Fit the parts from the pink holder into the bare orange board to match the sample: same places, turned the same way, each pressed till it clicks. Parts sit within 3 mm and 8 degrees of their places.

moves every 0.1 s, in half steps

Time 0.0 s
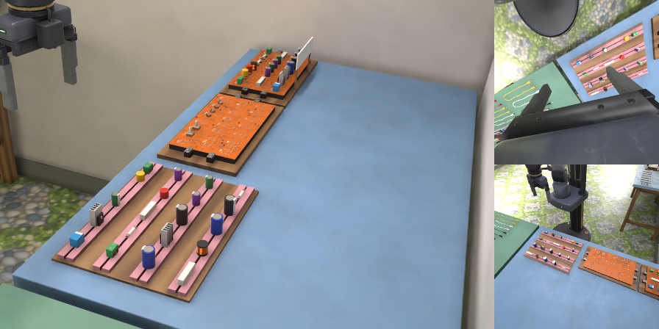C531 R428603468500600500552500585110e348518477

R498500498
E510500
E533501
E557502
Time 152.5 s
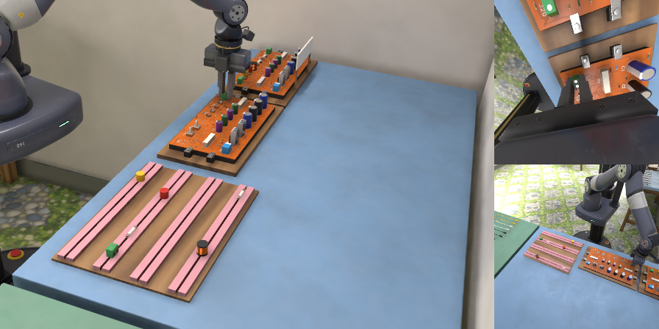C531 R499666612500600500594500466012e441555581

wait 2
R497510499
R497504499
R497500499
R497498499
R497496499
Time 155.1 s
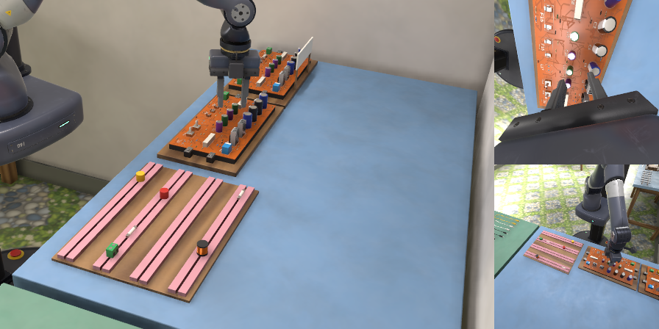C531 R503654570500600501599500517043e438543558

R510498390498444501500
R509500388498442501500
R508500391500444500500
R509498388500444500500
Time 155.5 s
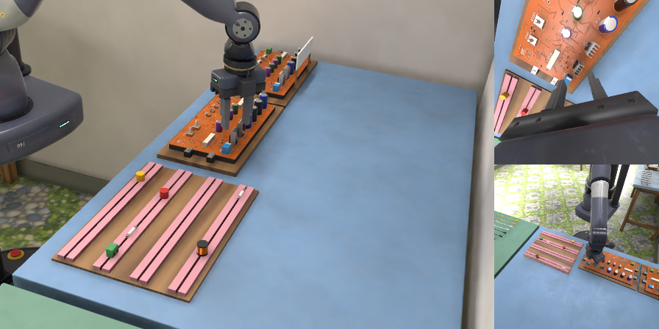C531 R506654546500600500583500556043e440544546

R509498388500442500500
R510498390499444498500
R508500391499448498500
R507502398500454500500
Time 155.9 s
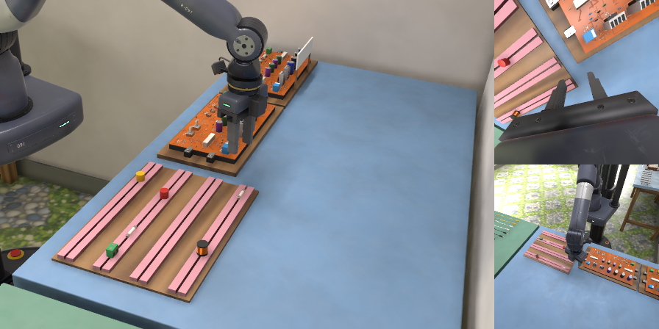C531 R508654521500600500552500585043e441547534

R507508409500464500500
R506518431498478501500
R501526453498488501500
R499520478
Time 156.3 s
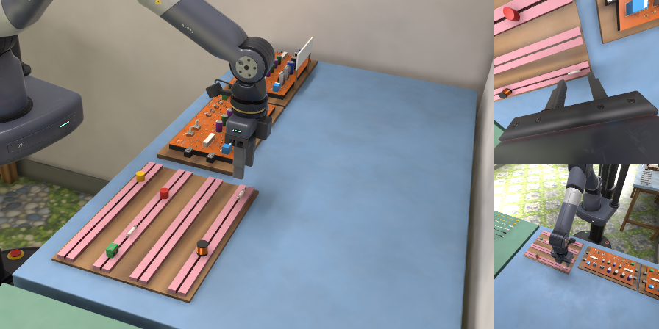C531 R510658506499600500535500594043e444552525

R499512492499500498500
hold
hold
hold
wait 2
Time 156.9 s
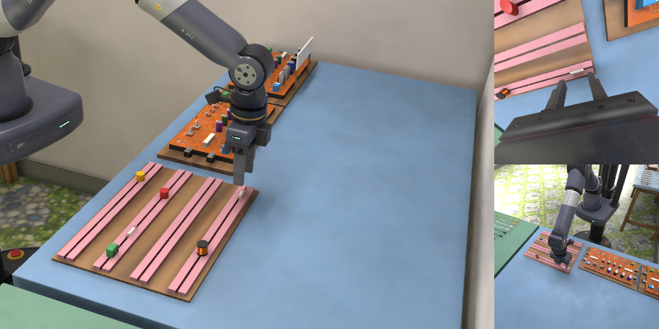C531 R510660504500600500535500594043e444553525

R496498502
hold
hold
hold
R498510501
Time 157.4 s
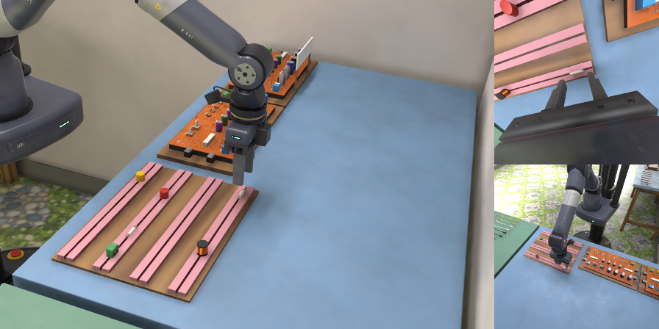C531 R510660505500600500535500594043e444553525

R498524501
R496536502
R496540502
R498530501
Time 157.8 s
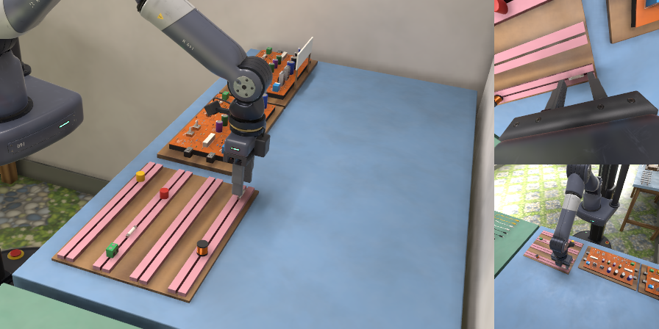C531 R510667505500600500535500594043e447557524

R497518499
hold
hold
R498498501500500500460
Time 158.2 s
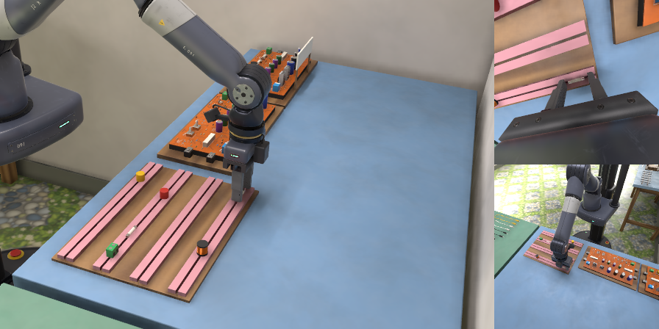C531 R510669505500600500535500594043e447558524

R498500501500500500460
R497498499500500500462
R497498499
hold
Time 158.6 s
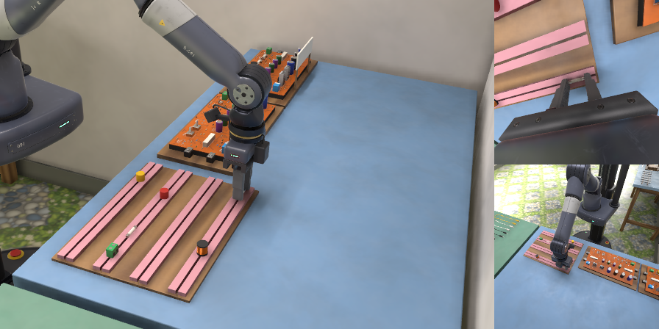C531 R510669505500600500535500594031e447558524

hold
R498480501
R498458501
R497436508
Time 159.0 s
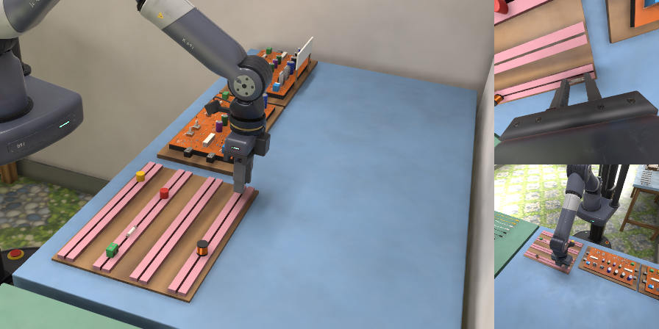C531 R510664505500600500535500594031e446556524

R494424520
R489438549
R485462579
R483484598
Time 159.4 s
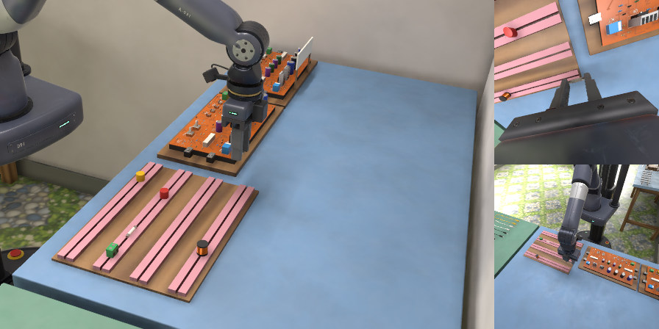C531 R508652518500600500535500594031e441547531

R482492607
R482498607
R482498605
R481498608
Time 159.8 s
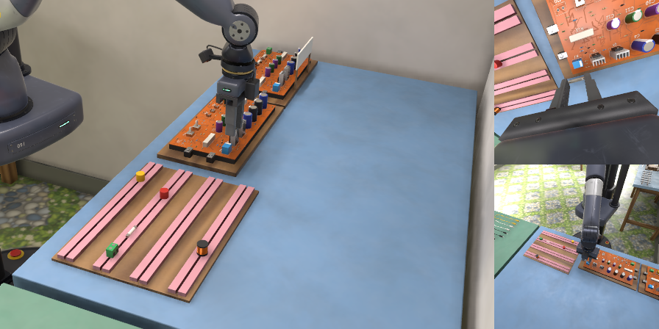C531 R504652542500600499535501594031e438542543

R480498606
R481498608
R482498607
R482500607
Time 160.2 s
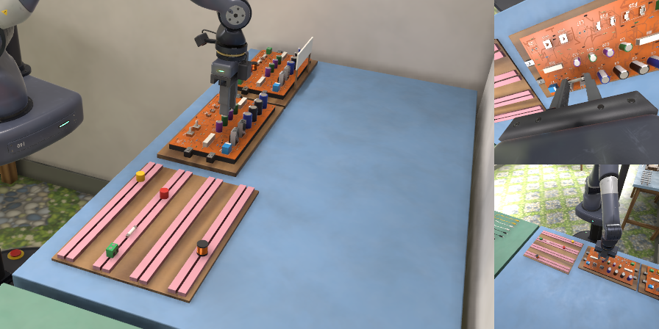C531 R500652566500600500535501594031e436541554

R481498608
R481498608
R482500605
R483510598
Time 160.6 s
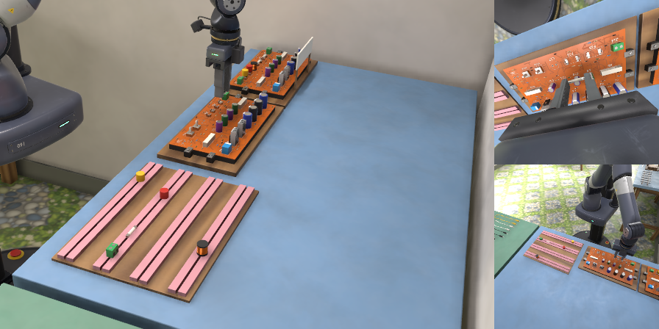C531 R496653590500600500535500594031e434542566

R485520584
R490532555
R495536528
R498528510
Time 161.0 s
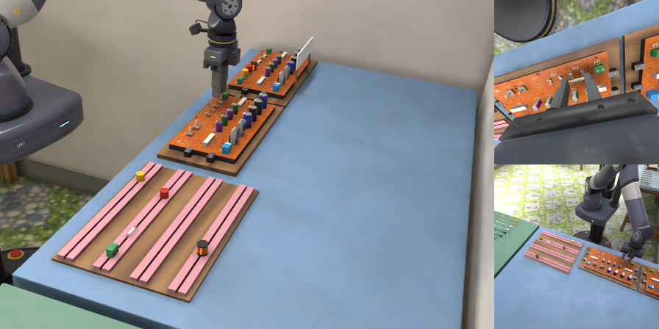C531 R495660600499600500535500594031e436546574

R498516501
hold
hold
hold
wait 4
